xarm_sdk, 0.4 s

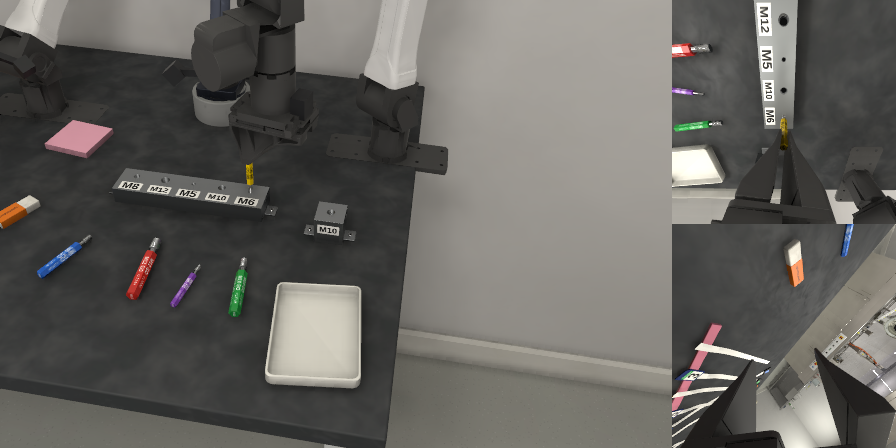R 292 -302 106, 75 3 -66, 43 74 53, 75. L 240 114 89, 1 1 -100, -98 20 -1, 8. Camera 916 328 585, -74 -9 -66, -16 99 4
right.set_servo_cartesian([291.9, -302.1, 106.2, 141.3, 32.8, 126.5])
right.set_gripper_position(850)
left.set_servo_cartesian([240.2, 113.8, 88.6, -179.5, 0.7, -101.8])
left.set_gripper_position(91)

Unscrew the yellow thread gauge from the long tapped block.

right.set_servo_cartesian([291.8, -302.0, 106.2, 141.3, 32.8, 126.6])
left.set_servo_cartesian([240.9, 114.6, 88.8, -178.6, 0.8, -104.8])
left.set_gripper_position(283)
